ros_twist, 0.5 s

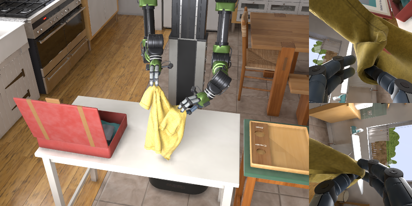R 671 -46 456, 95 17 -24, 25 -1 97, 0, tips 0 -5 146, 12 3 147, -12 4 148. L 661 86 321, 63 -74 -25, -35 2 -94, 14, tips 0 14 144, 12 -16 146, -12 -16 146. Base. Camera 1936 265 1232, -80 -20 -56, -23 97 -1

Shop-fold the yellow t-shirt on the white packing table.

right_twist: {linear: {x: 0.000, y: 0.000, z: 0.000}, angular: {x: 0.00, y: 0.00, z: 0.00}}
right_gripper: {position: 0.000}
right_thumb: {thumb_x: 0.000, thumb_y: 0.000, thumb_z: 0.000}
right_index: {index_x: 0.000, index_y: 0.000, index_z: 0.000}
right_middle: {middle_x: 0.000, middle_y: 0.000, middle_z: 0.000}
left_twist: {linear: {x: 0.000, y: 0.000, z: 0.000}, angular: {x: 0.00, y: 0.00, z: 0.00}}
left_gripper: {position: 0.047}
left_thumb: {thumb_x: 0.000, thumb_y: 0.005, thumb_z: 0.000}
left_index: {index_x: 0.000, index_y: -0.002, index_z: 0.000}
left_middle: {middle_x: 0.000, middle_y: -0.003, middle_z: 0.001}
cmd_vel: {linear: {x: 0.000, y: 0.000}, angular: {z: 0.000}}
